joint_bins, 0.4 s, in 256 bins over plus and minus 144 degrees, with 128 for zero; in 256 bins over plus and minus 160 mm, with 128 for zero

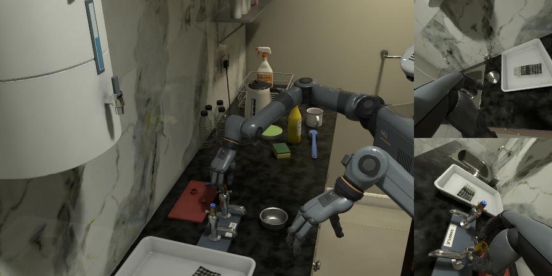R joints 59 80 -62 106 90 -46 0, 619 -253 1011, -1 0 -100, 78 63 -1, 34, tips 17 21 123, 26 72 124, 6 72 125, -13 40 66. L joints 31 74 1 126 71 -96 43, 523 307 1208, 0 0 -100, -100 0 0, 96, tips 17 13 122, 29 -106 123, 6 -107 125, -18 -107 121. Torso joints 690. Base. Camera 890 1052 1895, -14 -88 -46, -98 19 -5

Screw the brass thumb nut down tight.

128 115 138 107 147 104 79 92 128 128 128 128 128 128 128 128 128 128 128 128 128 128 128 128 128 128 128 255 128 128 128 128 128 128 128 128 128 128 128 128 129 128 128 128
